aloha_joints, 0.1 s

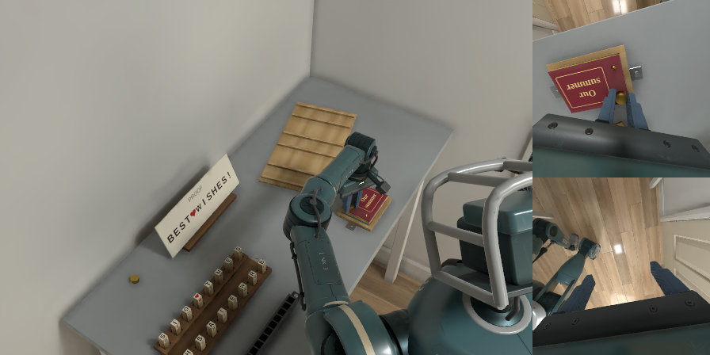R joints -7 124 2 132 -67 64 2, 314 -325 142, 0 0 -100, 61 -79 0, 95. L joints 89 -5 -102 46 -83 81 -117, 562 -31 41, 0 1 -100, -21 98 1, 19. Torso joints 349. Base. Camera -297 473 1155, 66 -21 -72, -30 -95 0
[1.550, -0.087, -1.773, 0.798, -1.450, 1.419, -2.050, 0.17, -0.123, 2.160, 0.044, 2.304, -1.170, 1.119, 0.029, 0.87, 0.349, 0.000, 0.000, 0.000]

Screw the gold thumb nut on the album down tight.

[1.551, -0.086, -1.773, 0.798, -1.450, 1.419, -2.050, 0.26, -0.123, 2.160, 0.043, 2.304, -1.170, 1.119, 0.029, 0.87, 0.349, 0.000, 0.000, 0.000]
